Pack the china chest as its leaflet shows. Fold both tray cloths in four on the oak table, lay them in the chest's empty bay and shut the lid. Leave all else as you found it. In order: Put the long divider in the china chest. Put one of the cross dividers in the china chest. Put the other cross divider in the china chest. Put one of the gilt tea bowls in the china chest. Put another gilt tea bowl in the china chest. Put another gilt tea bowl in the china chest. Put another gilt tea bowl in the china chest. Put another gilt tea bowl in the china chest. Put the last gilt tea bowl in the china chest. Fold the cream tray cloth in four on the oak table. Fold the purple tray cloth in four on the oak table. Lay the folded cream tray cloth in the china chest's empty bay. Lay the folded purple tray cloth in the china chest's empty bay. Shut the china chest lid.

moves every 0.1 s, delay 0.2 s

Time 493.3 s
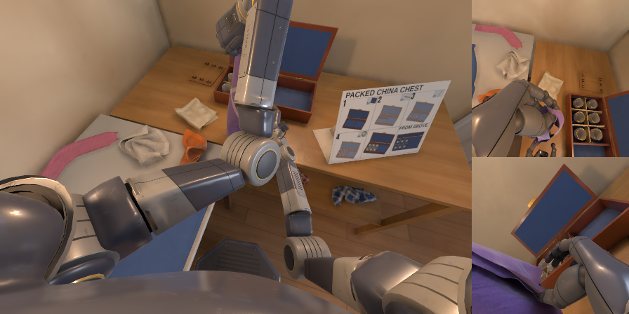C560 R523632384427504568568500573043t515518624i524576625m506576625r490540567l479539559e545629252 L505566380529569566593463498000t516447620i526442626m504454621r490457556l478459551e509579294 E509559

hold
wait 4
R500500498
R500501498
R500502499
R499502499
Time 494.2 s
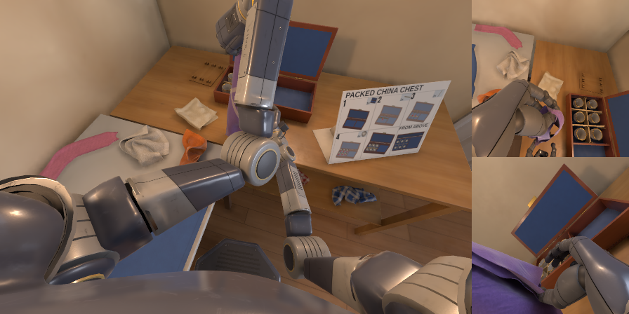C560 R523633384427504568568500573043t515518624i524576625m506576625r490540567l479539559e545629252 L505566380529569566593463498000t516447620i526442626m504454621r490457556l478459551e509579294 E509559

R497501498
R497500498
R497500498
R497499499
R498499499
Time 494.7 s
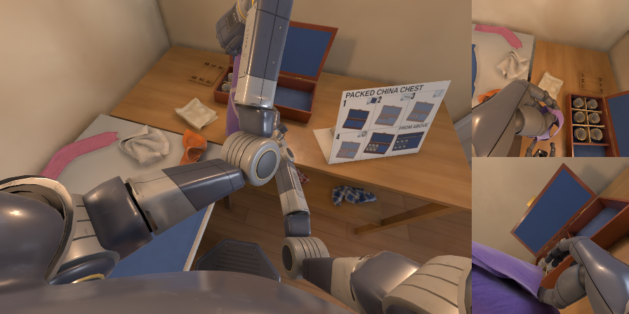C560 R522634384427504568568500573043t515518624i524576625m506576625r490540567l479539559e544629252 L505566380529569566593463498000t516447620i526442626m504454621r490457556l478459551e509579294 E509559

hold
hold
hold
hold
hold
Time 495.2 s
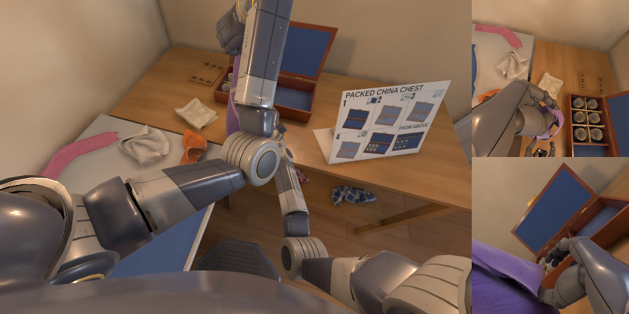C560 R522634384427504568568500573043t515518624i524576625m506576625r490540567l479539559e543629252 L505566380529569566593463498000t516447620i526442626m504454621r490457556l478459551e509579294 E509559

hold
hold
R499499499501500502500
R499499499503500503500
R499499499505500505500
R499499499507500507500
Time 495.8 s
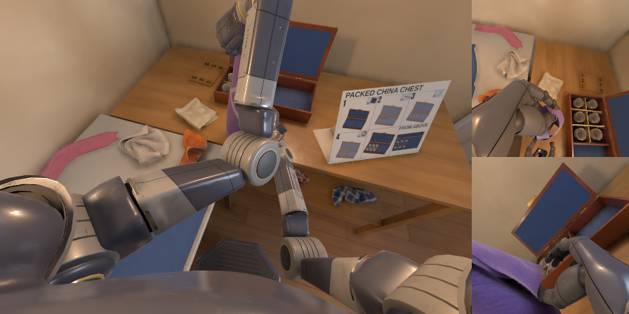C560 R522634384427501568568500573043t515518624i524576625m506576625r490540567l479539559e543629252 L505566380529569566593463498000t516447620i526442626m504454621r490457556l478459551e509579294 E509559

R499499499508500508500
R499499499508500508500
R499499500508500508500
R499499500507500508500
R499498499507500508500
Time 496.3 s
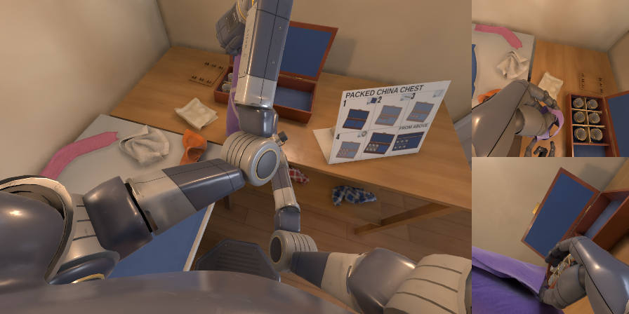C560 R521633384428482567568499573043t515518624i524576625m506576625r490540567l479539559e536627255 L505566380529569566593463498000t516447620i526442626m504454621r490457556l478459551e509579294 E509559

R499499499507500508500
R499498500507500508500
R499498500507500507500
R500498500506500506500
R499498500506500506500
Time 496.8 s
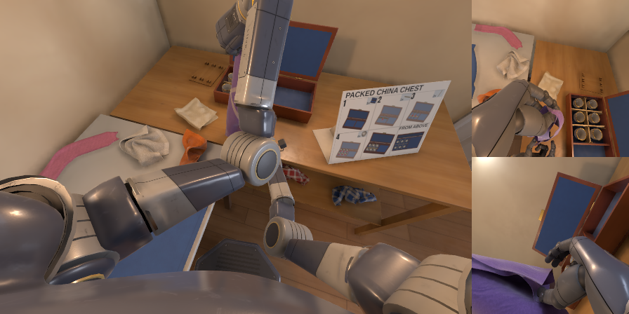C560 R521631384432462563568500573043t515518624i524576625m506576625r490540567l479539559e534624261 L505566380529569566593463498000t516447620i526442626m504454621r490457556l478459551e509579294 E509559

R499498500506500506500
R499497500506500506500
R499497499505499505500
R500497499503499503500
hold
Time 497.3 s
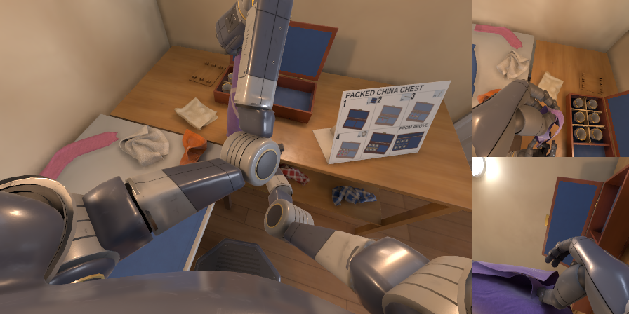C560 R521630384438448558568500573043t515518624i524576625m506576625r490540567l479539559e534619271 L505566380529569566593463498000t516447620i526442626m504454621r490457556l478459551e509579293 E509559

hold
hold
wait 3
R501499499
R503498499
R505497499
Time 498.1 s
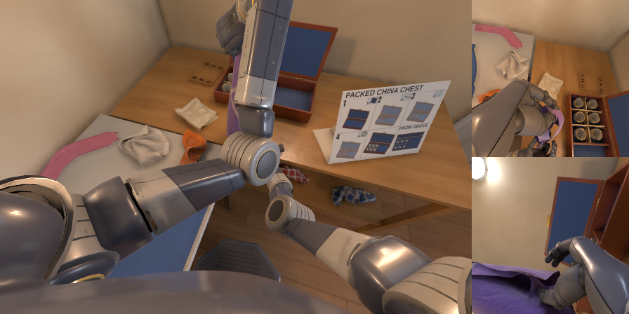C560 R521630384438446557568500573043t515518624i524576625m506576625r490540567l479539559e535618273 L505566380529569566593463498000t516447620i526442626m504454621r490457556l478459551e509579293 E509559

R506497499499500499500
R507497499
R507497499499500499500
R507497499498500498500
R506496499498500498500
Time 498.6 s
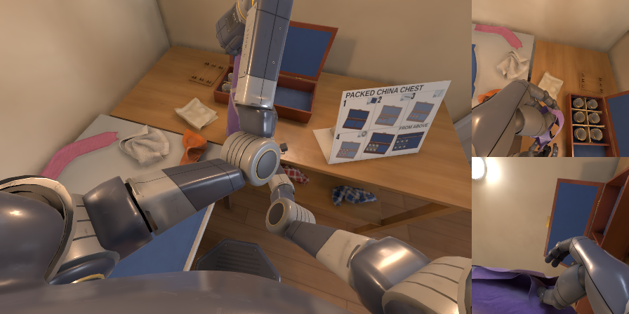C560 R524629385438447557568500573043t515518624i524576625m506576625r490540567l479539559e535619271 L505566380529569566593463498000t516447620i526442626m504454621r490457556l478459551e509579293 E509559

R505495499498500498500
R505494499498500498500
R504494499498500498500
R504495499498501498500
R503495499499500498500
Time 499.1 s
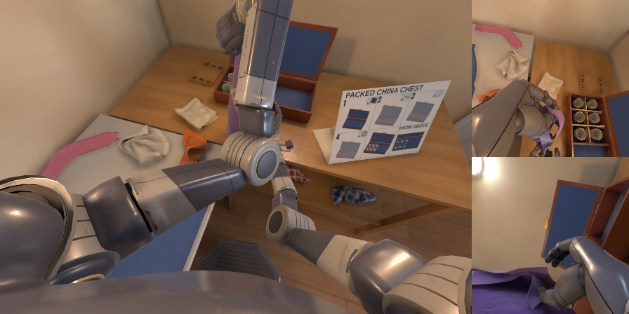C560 R528627385436451559568500574043t515518624i524576625m506576625r490540567l479539559e536622267 L505566380529569566593463498000t516447620i526442626m504454621r490457556l478459551e509579293 E509559

R502496499
hold
hold
R500499498
hold
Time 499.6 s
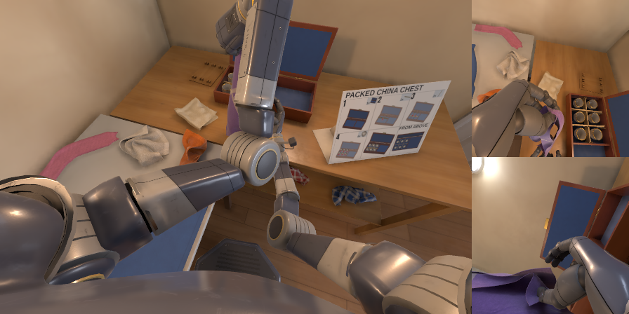C560 R529626385434454560568500574043t515518624i524576625m506576625r490540567l479539559e536623265 L505566380529569566593463498000t516447620i526442626m504454621r490457556l478459551e509579294 E509559

hold
hold
hold
hold
R499499498t500507500i500497500m500498500r500500499
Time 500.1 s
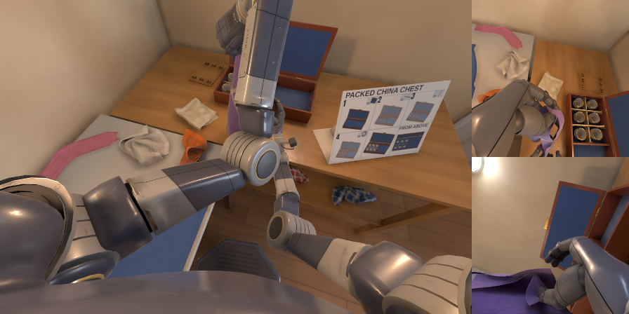C560 R529626385434454560568500574043t515518624i524576625m506576625r490540567l479539559e536623265 L505566380529569566593463498000t516447620i526442626m504454621r490457556l478459551e509579293 E509559

R499500497t500503500m500497500
R499500496t501508499i500496500m500497500
R499500496t502520495i499489498m500490498r500500497l500500498
R499500497t500503500i500495500m500496500r500500501l500500501
R499500497t499499501i500497500m500496501r500500501l500500501
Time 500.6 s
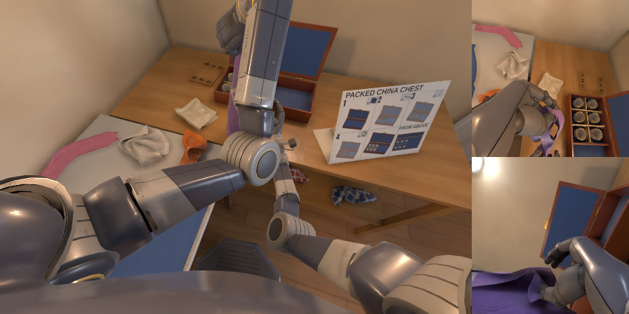C560 R529626384434454560568500574034t515524624i524572625m506573625r490540566l479539559e536623264 L505566380529569566593463498000t516447620i526442626m504454621r490457556l478459551e509579293 E509559

R499500496t499499501i500499500m500499500r500500501l500500501
R499500496t501517495i499491498m499491497r500500497l500500498
R498500496t500501500i500498500m500498500r499500500l501500500
Rt501507498i500496499m500495499r500500499l500500499
R499500497t499491503i501502501m500501502r500500502l500500501
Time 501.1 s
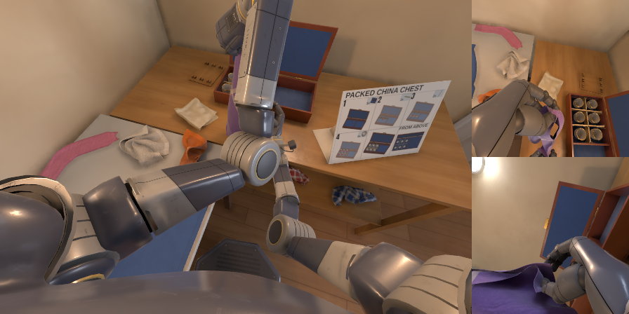C560 R529626383435454560568500574011t516537622i523563624m506564623r490540565l479539559e536624263 L505566380529569566593463498000t516447620i526442626m504454621r490457556l478459551e509579293 E509559

Rt500502500i500499500m500499500r500501500
R500499499t501512496i499494498m500495498r500501498l500501498
Rt500501500i500501500m500499500r500500501l501500500
Rt499493502i501502501m500501501
Rr500500502l500500501
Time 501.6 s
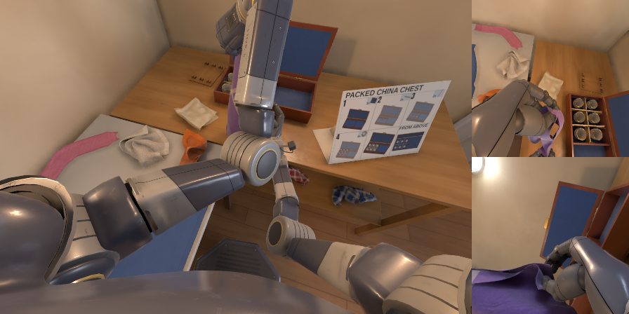C560 R529627382435454560568500574005t516540621i523560623m506561623r490541564l478540558e535624262 L505566380529569566593463498000t516447620i526442626m504454621r490457556l478459551e509579294 E509559

Rm500502501l500500501
hold
hold
hold
hold
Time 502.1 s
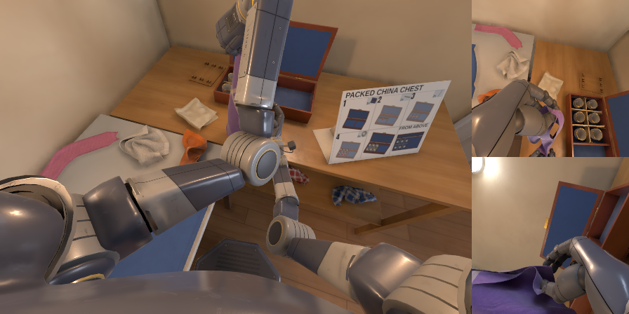C560 R528627382434454560568500574018t514530624i524564625m506563625r490540566l479539560e535624262 L505566380529569566593463498000t516447620i526442626m504454621r490457556l478459551e509579294 E509559

hold
hold
hold
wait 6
R500498499
R500496499
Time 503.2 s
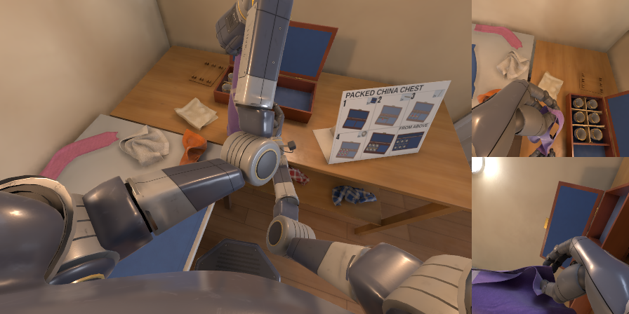C560 R529627382434454560568500574018t514530624i524564625m506563625r490541566l479539560e535624262 L505566380529569566593463498000t516447620i526442626m504454621r490457556l478459551e509579294 E509559

R499496498
R499497498
hold
hold
hold
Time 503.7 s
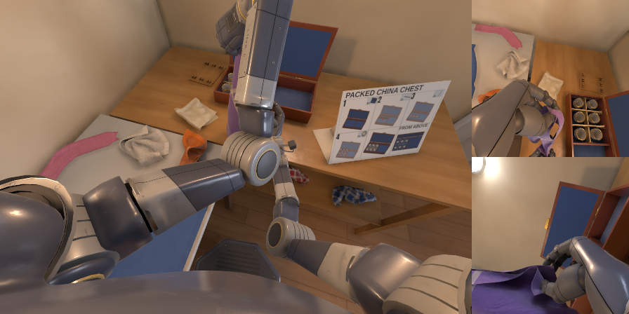C560 R529625382434454560568500574018t514530624i524564625m506563625r490541566l479539560e535624261 L505566380529569566593463498000t516447620i526442626m504454621r490457556l478459551e509579294 E509559

hold
Rt501505500i500496500m500496500
hold
Ri500496500m500496500
Rt500504500i500495500m500496500
Rt500504500m500496500
Rt500504500i499495500m500496500
Rt500504500i499495500m500495500
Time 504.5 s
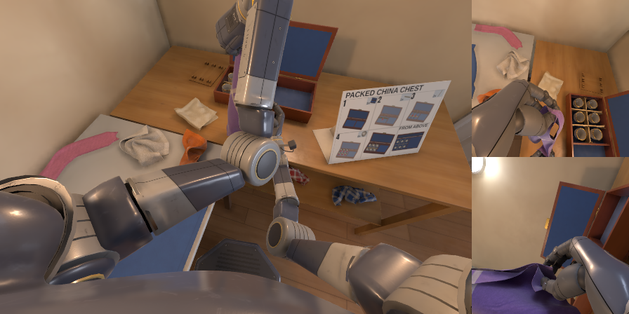C560 R529625382434454560568500574009t515535624i524559625m506559625r490541566l479539560e535624261 L505566380529569566593463498000t516447620i526442626m504454621r490457556l478459551e509579294 E509559

Rt500504500i500495500m500495500
Rt500504500i500495500m500495500
Rt500505500i500495499m500495500
Rt500506500i500494499m500495500
Rt500507499m500495499
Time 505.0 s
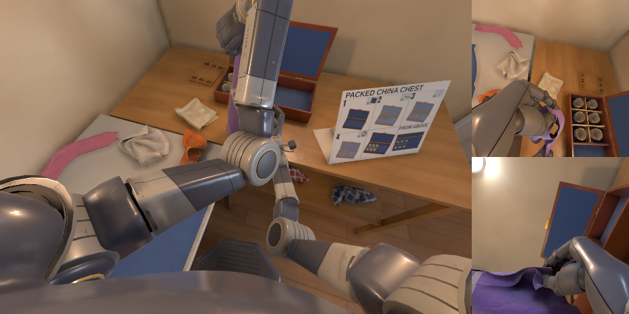C560 R529625382435454560568500574000t515540625i524553626m506552625r490541566l479539560e535624261 L505566380529569566593463498000t516447620i526442626m504454621r490457556l478459551e509579294 E509559

Rt501513495i498493497m499494496r500500499l500500499
Rt502524490i495488495m499488493r500500497l500500497
Rt503533484i494485493m498485490l501500497
Rr500500497
Ri495484493m496486492r500500497l501501497
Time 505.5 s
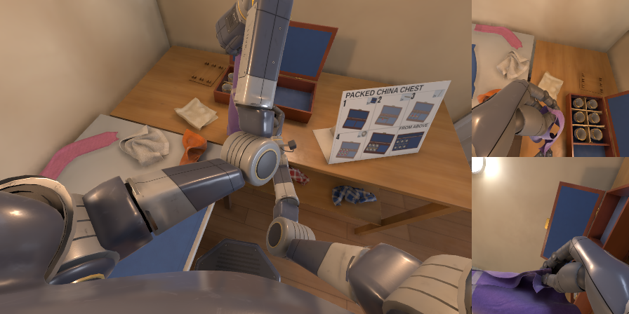C560 R529625382435454560568500574000t515540625i525550625m507550626r490540565l479539559e535624261 L505566380529569566593463498000t516447620i526442626m504454621r490457556l478459551e509579294 E509559

hold
Rr500500497
Rr500500497l500500498
Rl500500498
Ri494487494r500501497l500500498
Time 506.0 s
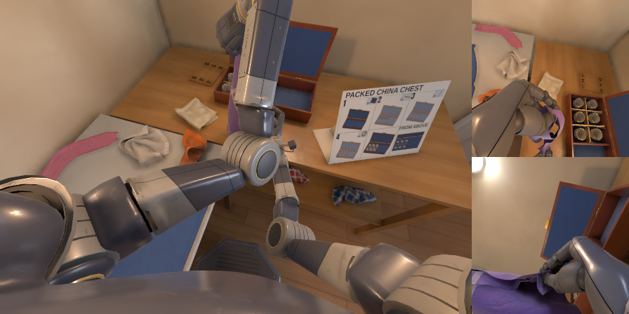C560 R529625382434454560568500574000t515541625i525548625m507550626r490540561l479540555e535624261 L505566380529569566593463498000t516447620i526442626m504454621r490457556l478459551e509579294 E509559

Rl500501498
hold
Rm498485491r499501499
Rr499501499l500501499
hold
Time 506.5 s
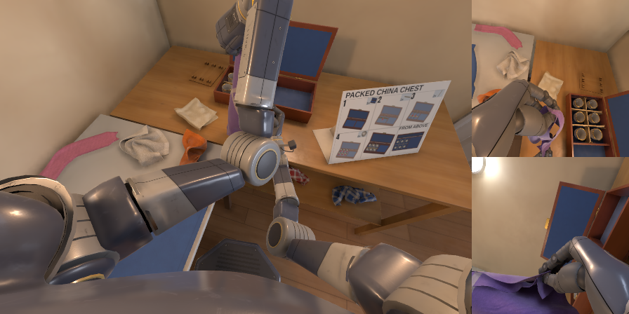C560 R529625382434454560568500574000t515541625i527548625m507550626r490541557l479541552e535624261 L505566380529569566593463498000t516447620i526442626m504454621r490457556l478459551e509579294 E509559

Rr500501499
hold
hold
hold
hold
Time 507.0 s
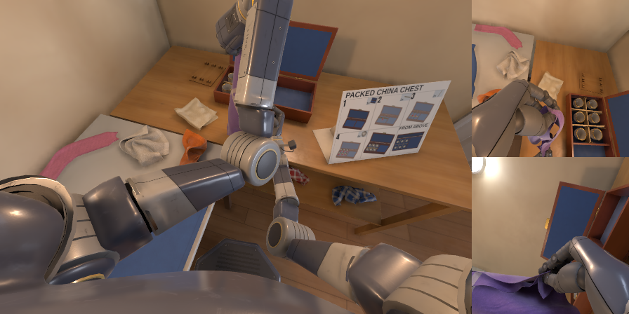C560 R529625382434454560568500574000t515542625i527548625m505550625r490542556l478542551e535624261 L505566380529569566593463498000t516447620i526442626m504454621r490457556l478459551e509579294 E509559

hold
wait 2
R501498499499500499500 L499499499499500500500
R503497498498500498500 L499500499499501501500
R504496497497500497500 L499500499499503503500
R506495497497500496500 L499500499499504505500
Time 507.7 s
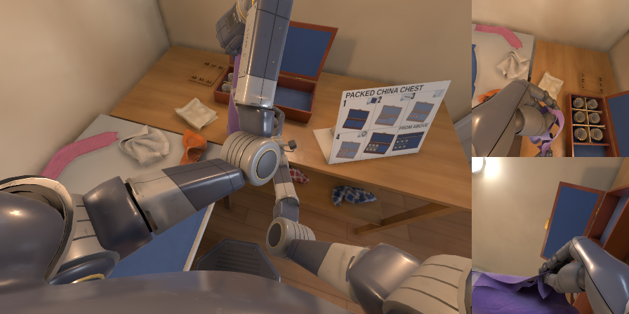C560 R529625382434455560568500574000t515542625i527548625m505550625r490543556l478542551e535624261 L505566380529570565593463498000t516447620i526442626m504454621r490457556l478459551e509579294 E509559

R509494496496500496500 L498501500498505506500
R511494496495500495500 L498502500498506506500
R511493496495499494500 L499501500498506506500
R511493496495499494500m499486492 L499501500498506506500
R510493496494500495500 L498501500498506506500
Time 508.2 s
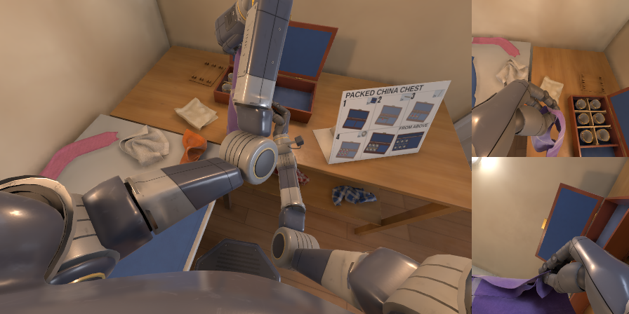C560 R533623381431465563568500574000t515542625i527548625m505550625r490543556l478542551e538627255 L504567380528574561595472491000t516447619i526442626m504454621r490457556l478459551e508580294 E509559

R510493496495500495500 L498501500498505506500
R509493496496499495500 L498501500498505506500
R508495497496500496500 L498501500498504505500
R505496498497500497500 L499500500499503503500
R502497498 L499499499499502502500
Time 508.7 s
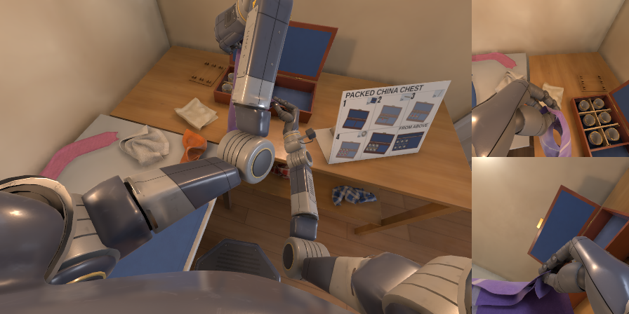C560 R539620380427478565567500575000t515542625i527548625m507550625r490543556l478542551e545630251 L504568381525580555597482481000t516447619i526442626m504454621r490457556l478459551e507581296 E509559

R501498498499500499500
hold
R500499499
hold
hold
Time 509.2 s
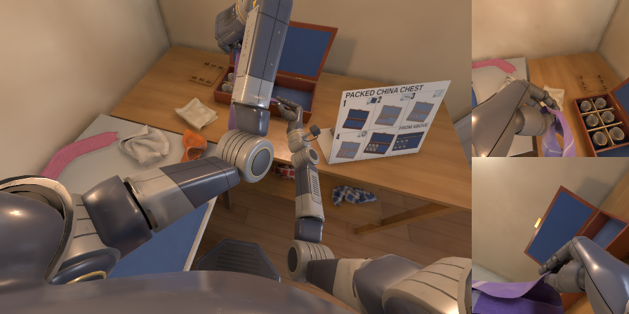C560 R540620379427483566567501575000t515542625i527548625m507550625r490543556l478542551e547630249 L504568381524582552597486479000t516447619i526442626m504455621r490457556l478459551e506581296 E509559

hold
L499500499
hold
hold
hold
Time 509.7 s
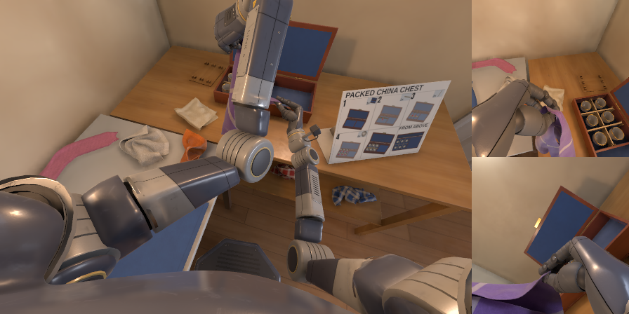C560 R541620379427483566567501575000t515542625i527548625m507550625r490543556l478542551e547630249 L504569381524582553597486479000t516447619i526442626m504455621r490457556l478459551e506581296 E509559

hold
hold
hold
hold
hold
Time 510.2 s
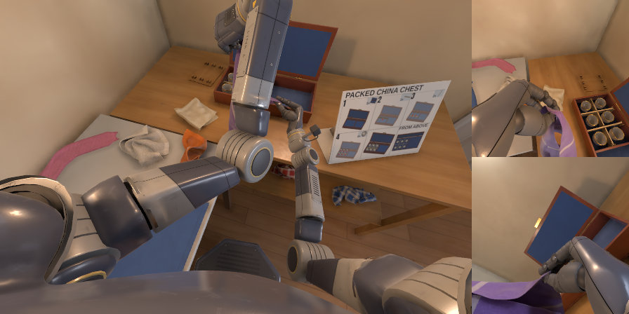C560 R541620379427483566567501575000t515542625i527548625m507550625r490543556l478542551e547630249 L504569381524582553597486479000t516447619i526442626m504455621r490457556l478459551e506581296 E509559

hold
hold
hold
hold
hold
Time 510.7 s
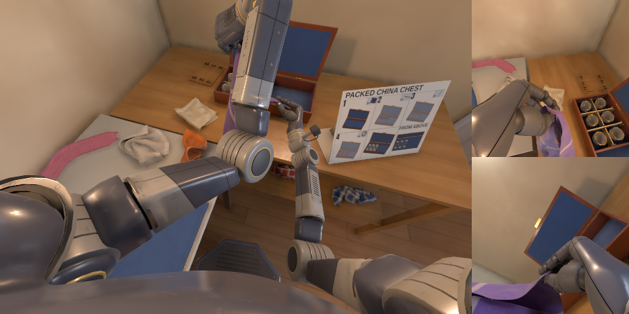C560 R541620379427483566567501575000t515542625i527548625m507550625r490543556l478542551e547630249 L504569381524582553597486479000t516447619i526442626m504455621r490457556l478459551e506581296 E509559

hold
hold
hold
hold
hold
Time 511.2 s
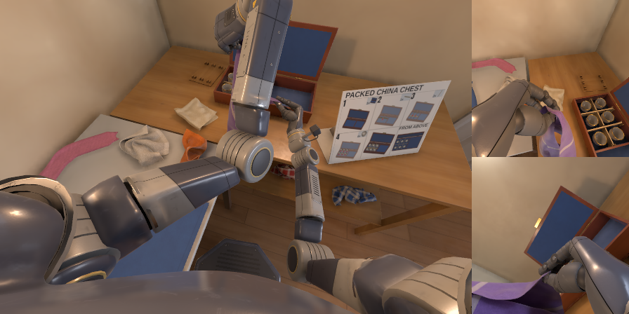C560 R541620379427483566567501575000t515542625i527548625m507550625r490543556l478542551e547630249 L504569381524582553597486479000t516447619i526442626m504455621r490457556l478459551e506581296 E509559

hold
hold
hold
hold
hold
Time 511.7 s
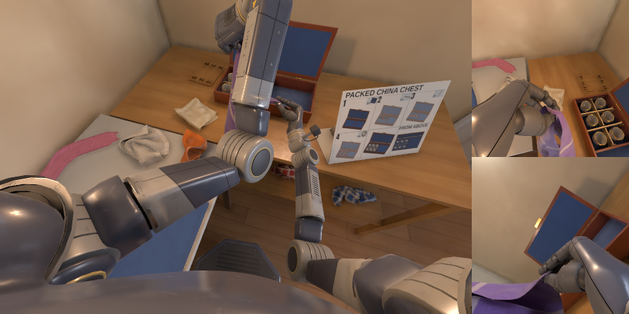C560 R541620379427483566567501575000t515542625i527548625m507550625r490543556l478542551e547630249 L504569381524582553597486479000t516447619i526442626m504455621r490457556l478459551e506581296 E509559

hold
hold
hold
hold
hold
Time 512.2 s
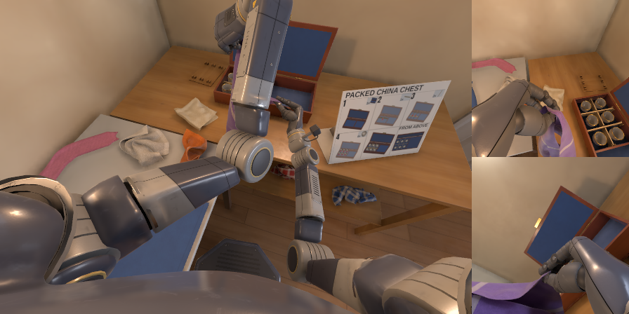C560 R541620379427483566567501575000t515542625i527548625m507550625r490543556l478542551e547630249 L504569381524582553597486479000t516447619i526442626m504455621r490457556l478459551e506581296 E509559

R500498499500500499500 L499500499501502501500
R502497498499500498500 L499500499501503502500
R504495497498499496500 L499501499501504503500
R505494497497499495500 L499503500501506505500
R506492496496500494500 L498504500502508507500
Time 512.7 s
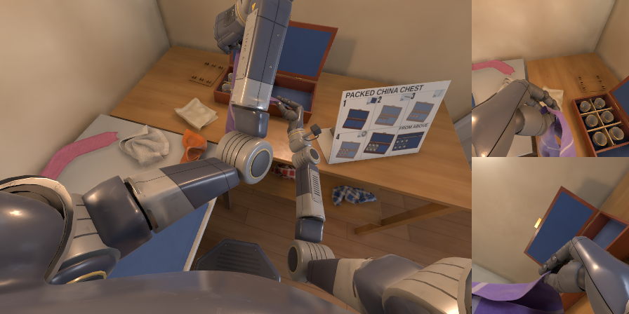C560 R541619379426484566567500574000t515542625i527548625m507550625r490543556l478542551e548630249 L504569381524582553596487476000t516447619i526442626m504454621r490457556l478459551e506582296 E509559

R507491495495499493500 L497503500502510508500
R508491496495499492500 L497504500502510508500
R508491496495499492500 L497504501503510507500
R507491496495499492500 L498504501503510507500
R508491496495499492500 L498504500502509508500
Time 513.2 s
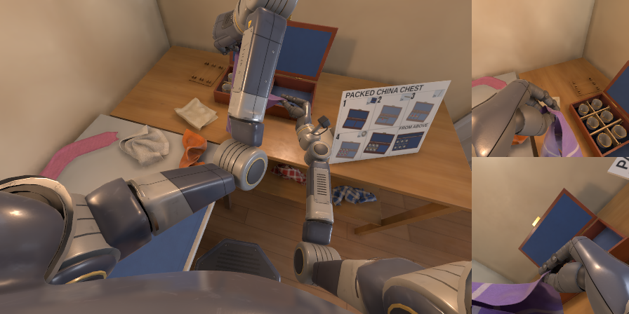C560 R545616377424499565565498576000t515542625i527548625m507550625r490543556l478542551e551631249 L503571382521583551592500461000t516446619i526442626m504454621r490457556l478459551e504588294 E509559

R508491496495499492500 L497504500502509508500
R508491496495499492500 L497504501503510508500
R508491496495499492500 L497505501503510508500
R508491496495499492500 L497504500502510507500
R507491496495499492500 L498504500502510506500e495510495
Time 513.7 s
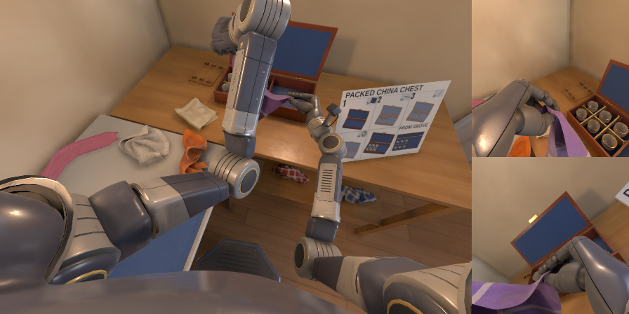C560 R550612376424516563563496577000t515542625i527548625m507550625r490543556l478542551e552630251 L502574383519584552582516445000t516446619i526443626m504454621r490457556l478459551e500596293 E509559

R506490497496500492500 L498504500502510505500
R504489497497500492500 L498504500502511504500
R502490497498499492500t503530486 L497504501502512502500
R501489497498499492500 L496505502502512501500
R501489497498500492500 L496505502502512500500
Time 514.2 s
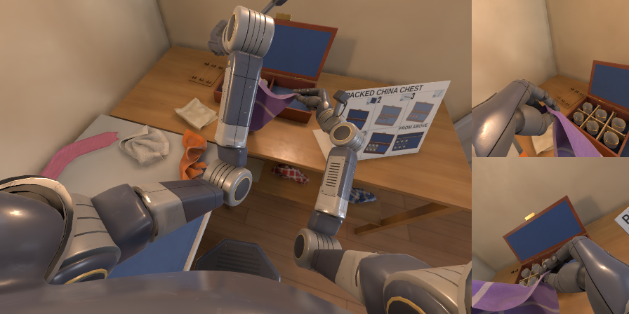C560 R554608374428533561562493578000t515542625i527548625m507550625r490543556l478542551e552629256 L501577383519584551567527431000t516446619i526443626m504454621r490457556l478459551e497602290 E509559

R501489497498500492500 L497504501501513500500
R501489497498499492500 L497504501501513500500
R501489497499499491500 L497504501502512500500
R501489497499500491500 L497505501502512500500
R501489497498500492500 L496504501501513500500
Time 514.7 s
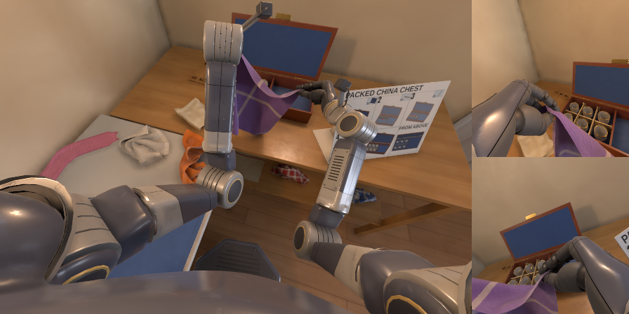C560 R555603373433546558560487579000t515543625i527548625m507550625r490543556l478542551e552628260 L500579385531583547548530417000t515445619i526443626m504454621r490457556l478459551e492607290 E509559

R501489498498499492500 L497504502501513500500
R501489498498499492500 L497505502501513500500
R501489497499500492500 L497505501501513500500
R501489497499500492500 L497504501502512500500
R501489497498499492500 L497504501501512500500
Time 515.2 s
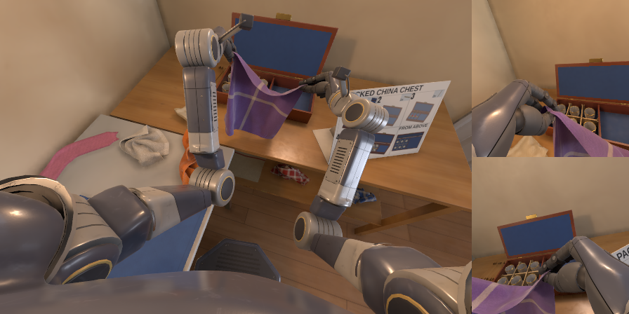C560 R557597372441558556556480580000t515543625i527548625m507550626r490543556l478542551e553625266 L499582386541582540526532409000t515445619i526443626m504454621r490457556l478459551e487610291 E509559

R501489497498499492500 L498504502501513500500
R501489497498500491500 L498504502501513500500
R501490498498500491500 L497505502501512500500
R501490498499499492500 L497504502502512500500
R501490497499499493500 L498503501502511500500
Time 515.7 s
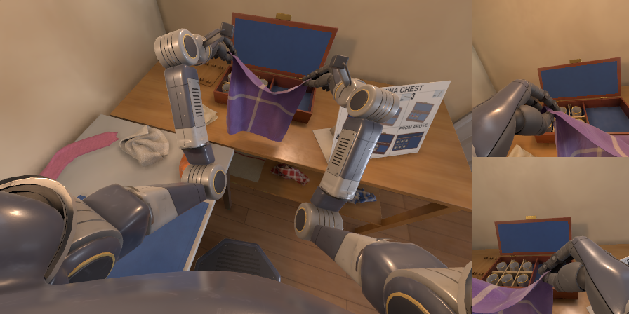C560 R558592371451569553552474581000t515543625i527548625m507550626r490543556l478542551e554622271 L499585387550581531503534406000t515445619i526444626m504454621r490457556l478459551e482610295 E509559

R501492497499500494500 L499503501501510500500
R501494498499500496500 L499502500500507500500
R500496498499500497500 L499501500500504500500
hold
hold
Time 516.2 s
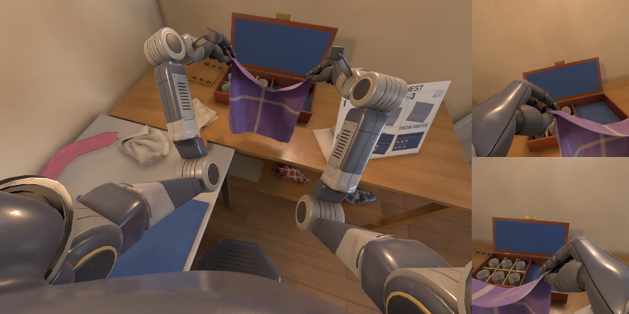C560 R559588370459575551548470582000t515543625i527548625m507550626r490543556l478542551e555620275 L498587388555581523485536408000t515445619i526444626m504454621r490457556l478459551e478609298 E509559

R500499499 L500499498
hold
hold
hold
hold
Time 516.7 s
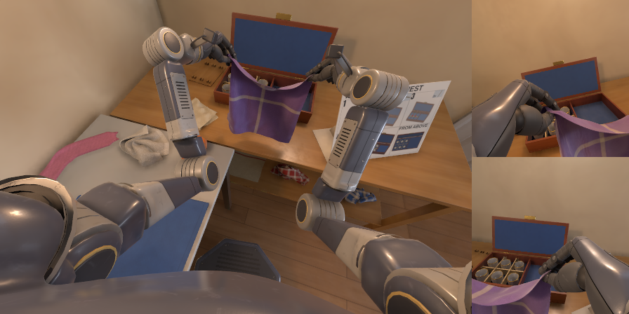C560 R559588370460576551547469583000t515543625i527548625m507550626r490543556l478542551e554619276 L498587388555581522484536408000t515445619i526444626m504454621r490457556l478459551e478609298 E509559

L501500499
hold
hold
hold
hold
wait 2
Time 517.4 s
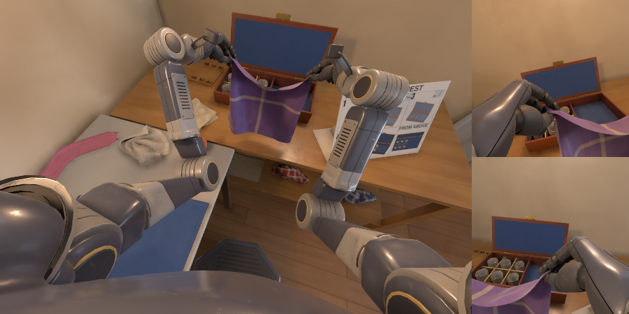C560 R559588370460576551547469583000t515543625i527548625m507550626r490543556l478542551e555619276 L498588388555581522484536408000t515445619i526444626m504454621r490457556l478459551e478609298 E509559

R499499498 L499499498500501500500
R499500497500499499500 L498500497
R499501495499498498500 L498501496499501501500
R499501493499497498500 L497502494499501502500
R499502492499496498500 L497502493499502502500
R499503492498496498500 L496503493499502502500
R499502492498496497500 L496502493499502502500
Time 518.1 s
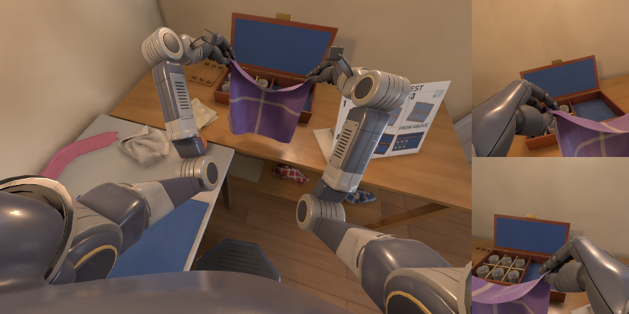C560 R559588368460577549544469584000t515543625i527548625m507550626r490543556l478542551e555620275 L497588387554582520482535408000t515445619i526444626m504454621r490457556l478459551e477609298 E509559

R499502492498496497500 L496502493498502502500
R499502491498496497500 L495503493498502502500
R499502491498496497500 L495503493499503501500
R499503492498496497500 L496503493499503501500
R498502492498496498500 L496503493498502502500e502499501
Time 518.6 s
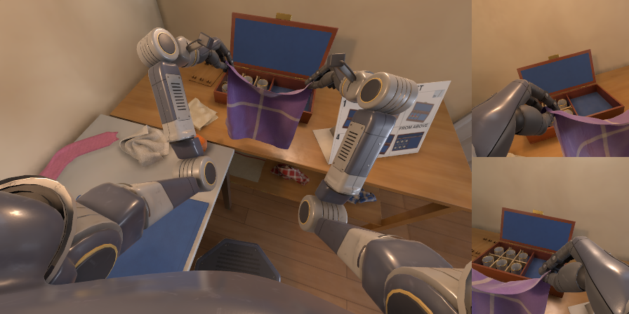C560 R558590364461581543536470588000t515543625i527548625m507550626r490543556l478542551e556620275 L495590383552584516477531408000t515445619i526444626m504454621r490457556l478459551e476610298 E509559

R498502492498497498500 L497502493498502502500
R499501494499498498500 L497501494
R500501495499498498500 L497501496500501501500
R500500496 L498501497
hold
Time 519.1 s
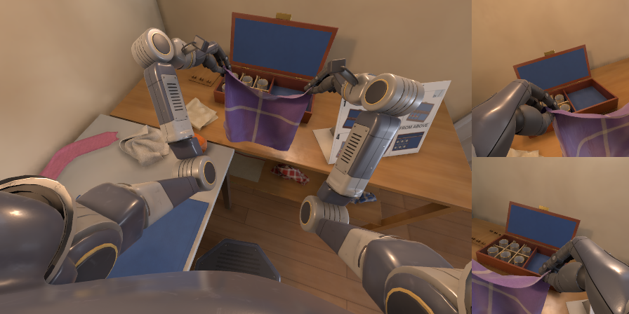C560 R558592360462584538530472591000t515543625i527548625m507550626r490543556l478542551e557620274 L493592380550586512473528408000t515445619i526444626m504454621r490457556l478459551e475610298 E509559

hold
hold
hold
hold
hold
